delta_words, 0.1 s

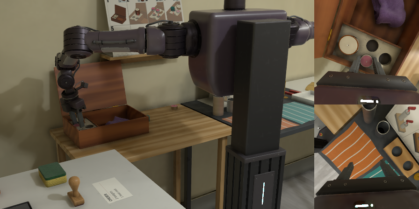R 518 463 1738, -21 98 1, 7 0 100, 81. L -348 550 1467, 13 98 16, 76 0 -65, 37. Camera 1426, 0 30 95, 100 1 0

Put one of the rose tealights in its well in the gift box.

R right 0 tipaway 0 L left 1 down 4 close 2
